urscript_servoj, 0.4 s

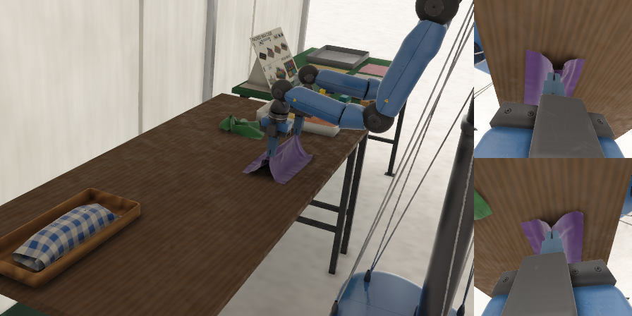R joints -21 13 87 -2 -96 114, 501 -63 893, 7 -1 -100, -100 6 -7, 2. L joints -3 10 90 0 -97 91, 515 190 893, 6 0 -100, 100 -5 6, 2. Torso joints 781. Base. Camera -20 1900 1632, 33 -86 -40, -92 -39 7
servoj([-0.3632, 0.2198, 1.5202, -0.0334, -1.6789, 1.9859]) # right
rq_move(250) # right
servoj([-0.0591, 0.1826, 1.5702, -0.0003, -1.6885, 1.5799]) # left
rq_move(250) # left
set_torso([0.781])
set_base([0.000, 0.000, 0.0000])

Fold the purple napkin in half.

servoj([-0.4249, 0.0752, 1.8225, -0.0751, -1.7593, 2.0266]) # right
rq_move(255) # right
servoj([-0.0684, 0.0195, 1.8915, -0.0021, -1.7580, 1.5888]) # left
rq_move(255) # left
set_base([0.000, 0.000, 0.0001])
